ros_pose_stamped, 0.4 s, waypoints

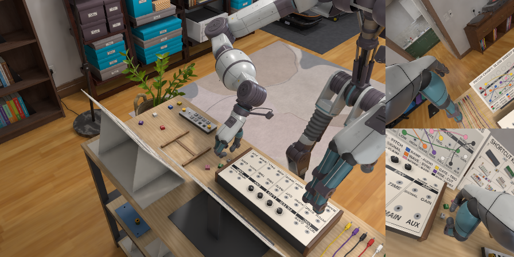R 624 -20 36, 0 0 -100, 100 8 0, 7, tips 24 38 133, 26 78 136, 9 54 93. L 771 487 484, 0 0 -100, -100 0 0, 119, tips 22 14 152, 30 -130 154, 6 -130 154. Base. Camera 1186 669 936, -38 -65 -66, -86 52 -1
right_pose: {position: {x: 0.6237, y: -0.0196, z: 0.0364}, orientation: {x: -0.679, y: -0.735, z: -0.002, w: 0.000}}
right_gripper: {position: 0.0074}
right_thumb: {thumb_x: 0.0240, thumb_y: 0.0384, thumb_z: 0.1332}
right_index: {index_x: 0.0264, index_y: 0.0783, index_z: 0.1357}
right_middle: {middle_x: 0.0085, middle_y: 0.0539, middle_z: 0.0929}
left_pose: {position: {x: 0.7707, y: 0.4872, z: 0.4840}, orientation: {x: -0.707, y: 0.708, z: 0.000, w: 0.000}}
left_gripper: {position: 0.1190}
left_thumb: {thumb_x: 0.0215, thumb_y: 0.0135, thumb_z: 0.1519}
left_index: {index_x: 0.0299, index_y: -0.1297, index_z: 0.1536}
left_middle: {middle_x: 0.0058, middle_y: -0.1302, middle_z: 0.1545}
base: {forward: 0.0000, left: 0.0000, turn_left: 0.000}

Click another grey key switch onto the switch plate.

right_pose: {position: {x: 0.6254, y: -0.0149, z: 0.0305}, orientation: {x: -0.678, y: -0.735, z: -0.002, w: 0.000}}
right_gripper: {position: 0.0079}
right_thumb: {thumb_x: 0.0241, thumb_y: 0.0383, thumb_z: 0.1337}
right_index: {index_x: 0.0255, index_y: 0.0787, index_z: 0.1356}
right_middle: {middle_x: 0.0085, middle_y: 0.0540, middle_z: 0.0926}
left_pose: {position: {x: 0.7707, y: 0.4874, z: 0.4829}, orientation: {x: -0.707, y: 0.707, z: 0.000, w: 0.000}}
base: {forward: 0.0000, left: 0.0001, turn_left: 0.000}
